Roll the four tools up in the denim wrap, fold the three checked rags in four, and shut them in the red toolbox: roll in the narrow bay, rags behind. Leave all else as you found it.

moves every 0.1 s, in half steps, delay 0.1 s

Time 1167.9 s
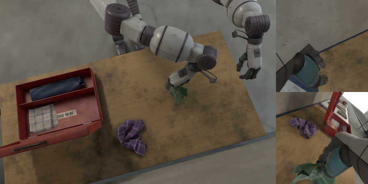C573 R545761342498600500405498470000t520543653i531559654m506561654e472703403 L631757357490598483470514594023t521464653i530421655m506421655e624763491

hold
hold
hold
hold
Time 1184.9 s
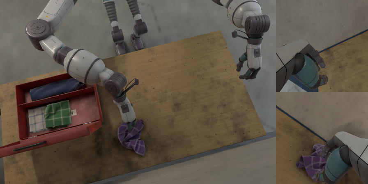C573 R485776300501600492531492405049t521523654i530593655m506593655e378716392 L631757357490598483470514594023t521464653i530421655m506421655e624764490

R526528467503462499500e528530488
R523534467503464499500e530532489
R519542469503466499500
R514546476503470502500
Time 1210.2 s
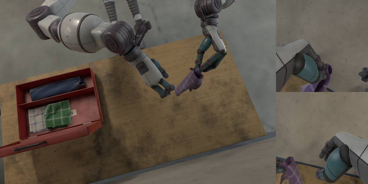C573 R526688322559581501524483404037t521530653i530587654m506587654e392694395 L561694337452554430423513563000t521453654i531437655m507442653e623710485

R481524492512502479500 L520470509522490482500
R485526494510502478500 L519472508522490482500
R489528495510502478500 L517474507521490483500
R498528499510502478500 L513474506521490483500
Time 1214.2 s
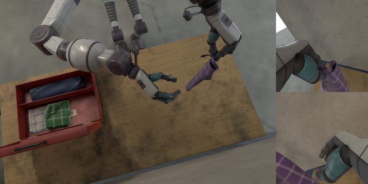C573 R536710325593534512513500401037t521530653i530587654m506587654e380724391 L572677343501597475415513550000t521453654i531437655m507442653e594676464

hold
hold
hold
hold
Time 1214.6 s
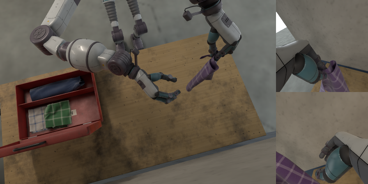C573 R536710325593534512513500401037t521530653i530587654m506587654e380724391 L572677343501597475415513550000t521453654i531437655m507442653e594676464

hold
hold
hold
hold
hold
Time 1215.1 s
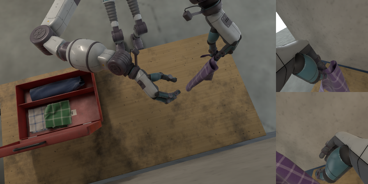C573 R536710325593534512513500401037t521530653i530587654m506587654e380724391 L572677343501597475415513550000t521453654i531437655m507442653e594676464

hold
hold
hold
R503496507t500502500
R505492513t500505500i500497500m500496500
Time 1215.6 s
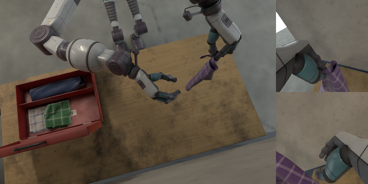C573 R536710325593534512513500401037t521530653i530587654m506587654e380724391 L572677343501597475415513550000t521453654i531437655m507442653e594676464

R510482524499500502500i500496500
R516474533i500496500m500496500
R520466545501500503500i500499500m500501500
R522466549501500503500t501508498i500496499m500498500
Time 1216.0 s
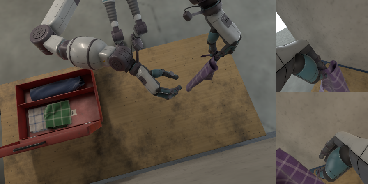C573 R537706329593534512513500401028t521534653i530583654m506583654e381722391 L572677343501597475415513550000t521453654i531437655m507442653e594676464

R524462550499500504500t500501500i500498500e509468501
R525464551t500504499i500497500m500498500e512468501
R528466548t499496501i500502501e514470500
R532472542501500503500i500501500
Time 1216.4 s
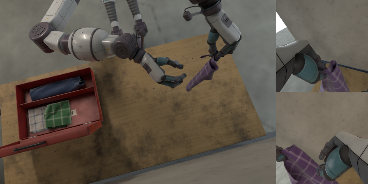C573 R542699339592536512513500401023t522538653i530580654m506581654e383717391 L572677343501597475415513550000t521453654i531437655m507442653e594676464

R537480535i500501500
R538486529 L501502498
R542490524
R541490521
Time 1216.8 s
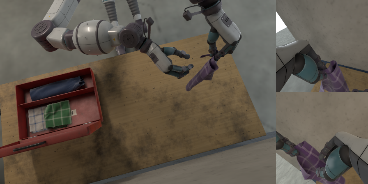C573 R549695347592538512513500401026t521535653i530581654m506581654e388713390 L572677343501597475414513550000t521453654i531437655m507442653e594676464

R540494520e535492492
R537498516e529490496
R535504512e531496494
R532508507e528500495
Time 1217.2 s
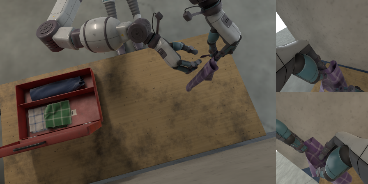C573 R557694351592538512513500401026t521535653i530581654m506581654e395711389 L572677343501597475414513550000t521453654i531437655m507442653e594676464

R529514503e525504495
R529512503e525506495
R527512504e522506496
R524508504e521500498
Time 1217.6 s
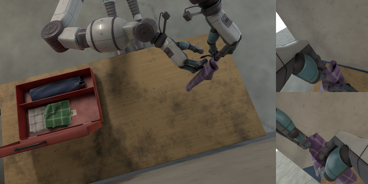C573 R563696352592538512513500401026t521535653i530581654m506581654e401712388 L572677343501597475415513550000t521453654i531437655m507442653e594676464

R516506501
R509504501
R503504499
hold
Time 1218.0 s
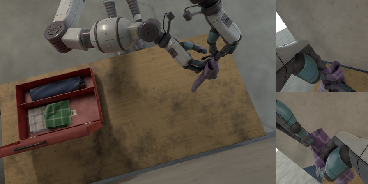C573 R567697353592538512513500401026t521535653i530581654m506581654e404712387 L572677343501597475414513550000t521453654i531437655m507442653e594676464

hold
hold
hold
hold
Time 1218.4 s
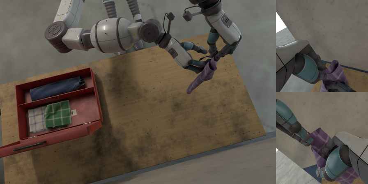C573 R567697353592538512513500401026t521535653i530581654m506581654e404712387 L572677343501597475415513550000t521453654i531437655m507442653e594676464

hold
hold
hold
hold
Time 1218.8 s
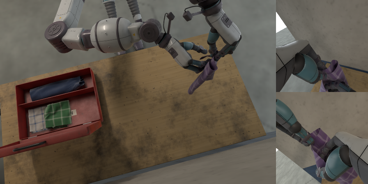C573 R567697353592538512513500401026t521535653i530581654m506581654e404712387 L572677343501597475415513550000t521453654i531437655m507442653e594676464

hold
hold
hold
hold
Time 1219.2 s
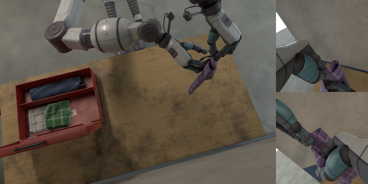C573 R567697353592538512513500401026t521535653i530581654m506581654e404712387 L572677343501597475415513550000t521453654i531437655m507442653e594676464

hold
hold
hold
hold
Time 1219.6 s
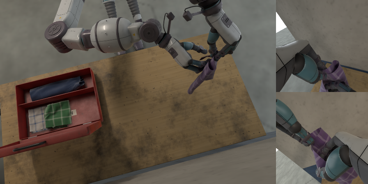C573 R567697353592538512513500401026t521535653i530581654m506581654e404712387 L572677343501597475415513550000t521453654i531437655m507442653e594676464

hold
hold
hold
hold
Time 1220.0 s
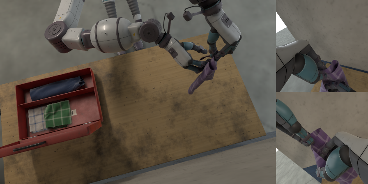C573 R567697353592538512513500401026t521535653i530581654m506581654e404712387 L572677343501597475415513550000t521453654i531437655m507442653e594676464

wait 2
Rt500503500i500498500m500498500
Rt500506500i500496500m500496500
hold
Rt500505500i500496500m500496500
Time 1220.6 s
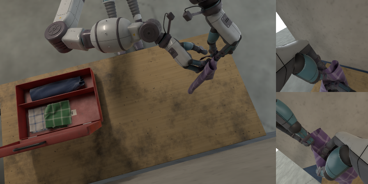C573 R567697353592538512513500401020t521538653i530579654m506579654e404712387 L572677343501597475415513550000t521453654i531437655m507442653e594676464

Rt500505500i500496500m500496500
Rt500505500i500496500m500496500
Rt500505500i500496500m500496500
Rt500505500i500496500m500496500
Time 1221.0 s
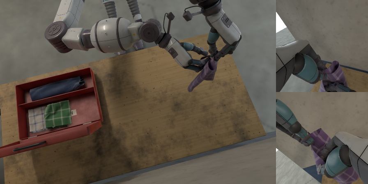C573 R567697353592538512513500401009t521544653i530574654m506574654e404712387 L572677343501597475415513550000t521453654i531437655m507442653e594676464

Rt500505500i500496500m500496500
Rt500505500i500495500m500496500
Rt500505500i500495500m500496500
Rt500505500i500495500m500496500
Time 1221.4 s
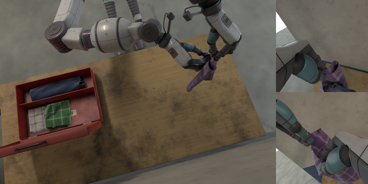C573 R567697353592538512513500401000t522549654i530569655m506569654e404712387 L572677343501597475415513550000t521453654i531437655m507442653e594676464

Rt500506499i500494499m500495500
Rt500503499i500492499m500495500
Ri500497499m500494500
Rt500507498i499495498m500498499
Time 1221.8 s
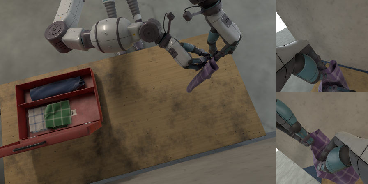C573 R567697353592537512513500401000t521548655i530568656m506565655e404712387 L572677343501597475415513550000t521453654i531437655m507442653e594676464

Rt502521493i499487495m500496497
Rt503531488i499479492m501493495
Rt504536484i499475489m501490494
Rm501491495
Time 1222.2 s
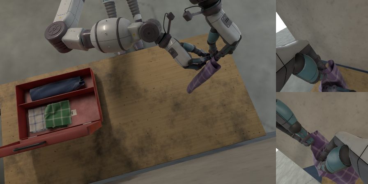C573 R567697353592537512513500401000t521551654i532568656m506563654e404712387 L572677343501597475415513550000t521453654i531437655m507442653e594676464

hold
hold
hold
hold
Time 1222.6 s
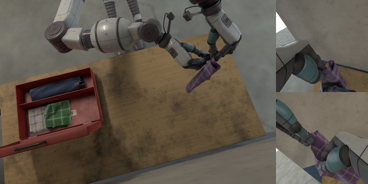C573 R567697353592537512513500401000t519552654i527568656m506563653e404712387 L572677343501597475415513550000t521453654i531437655m507442653e594676464

hold
hold
hold
hold
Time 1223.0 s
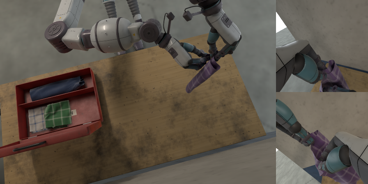C573 R567697353592537512513500401000t519552654i527568656m506563653e404712387 L572677343501597475415513550000t521453654i531437655m507442653e594676464

hold
hold
hold
hold
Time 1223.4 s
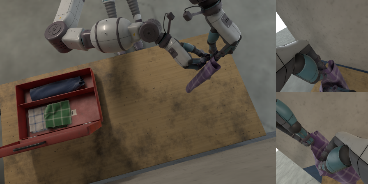C573 R567697353592537512513500401000t519552654i527568656m506563653e404712387 L572677343501597475415513550000t521453654i531437655m507442653e594676464

hold
hold
hold
hold
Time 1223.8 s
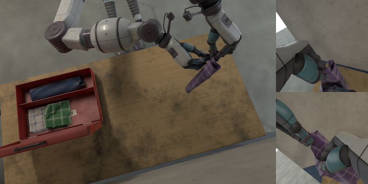C573 R567697353592537512513500401000t519552654i527568656m506563653e404712387 L572677343501597475415513550000t521453654i531437655m507442653e594676464

hold
hold
hold
hold
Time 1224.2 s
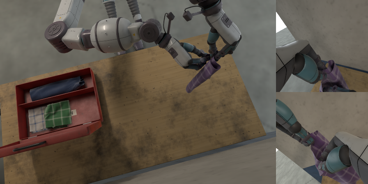C573 R567697353592537512513500401000t519552654i527568656m506563653e404712387 L572677343501597475415513550000t521453654i531437655m507442653e594676464

hold
hold
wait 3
R498502499
R497506498
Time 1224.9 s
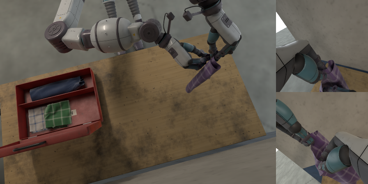C573 R567697353592537512513500401000t519552654i527568656m506563653e404712387 L572677343501597475415513550000t521453654i531437655m507442653e594676464

R496508499
R494510498
R494510498
R494510498
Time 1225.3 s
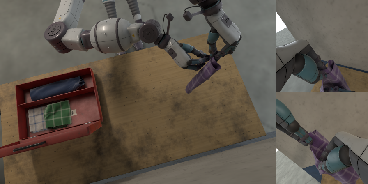C573 R566699353592537512513500401000t519552654i527568656m506563653e403713387 L572677343501597475415513550000t521453654i531437655m507442653e594676464

R494510498
R494510498
R494512498
R494510498
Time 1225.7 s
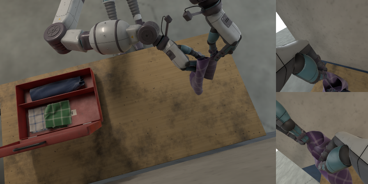C573 R565701352592537512513500401000t519552654i527568656m506563653e402715387 L572677343501597475415513550000t521453654i531437655m507442653e594676464

R494510498
R494510498
R494510498
R492510497
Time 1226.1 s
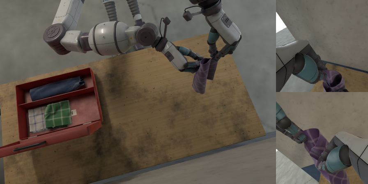C573 R564703352592537512513500401000t519552654i527568656m506563653e401717387 L572677343501597475415513550000t521453654i531437655m507442653e594676464

R492510497
R493510495
R495510497
R494510498e492498502
